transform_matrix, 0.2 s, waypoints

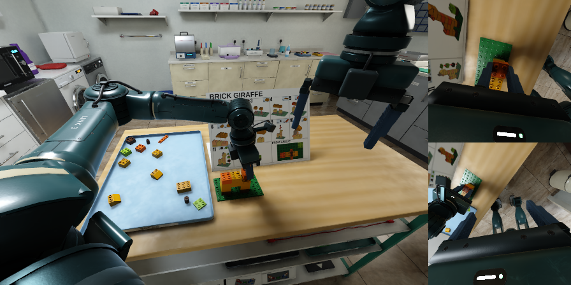R 444 6 315, 0 0 -100, 0 -100 0, 110. L 474 158 97, 14 -16 -98, -75 -66 0, 31. Base. Camera 103 47 483, 68 43 -59, 54 -84 0
right matrix: 1.000 0.000 0.000 0.444 0.000 -1.000 0.000 0.006 0.000 0.000 -1.000 0.315; gripper: 0.110
left matrix: 0.647 -0.749 0.142 0.474 -0.732 -0.662 -0.161 0.158 0.215 0.000 -0.977 0.097; gripper: 0.031
base: 0.000 0.000 0.000

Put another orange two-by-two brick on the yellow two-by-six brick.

left matrix: 0.649 -0.749 0.135 0.471 -0.734 -0.662 -0.149 0.163 0.201 -0.002 -0.980 0.095; gripper: 0.000
